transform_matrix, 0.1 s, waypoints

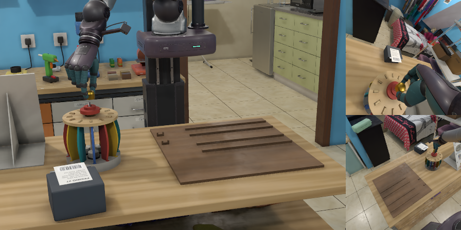R 621 -351 210, -1 0 -100, 87 -49 -1, 13, tips 16 26 124, 15 63 125, 7 45 63, -10 42 56, -22 41 51. Base. Camera 1966 -395 561, -93 20 -30, 21 98 -3
matrix: 0.494 0.869 -0.006 0.621 0.869 -0.494 0.000 -0.351 -0.003 -0.005 -1.000 0.210; gripper: 0.013; thumb: 0.016 0.026 0.124; index: 0.015 0.063 0.125; middle: 0.007 0.045 0.063; ring: -0.010 0.042 0.056; little: -0.022 0.041 0.051
base: 0.000 0.000 0.000

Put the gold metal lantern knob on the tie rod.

matrix: 0.493 0.870 -0.003 0.621 0.870 -0.493 0.002 -0.355 0.000 -0.004 -1.000 0.209; gripper: 0.000; thumb: 0.016 0.036 0.122; index: 0.017 0.054 0.122; little: -0.021 0.041 0.052
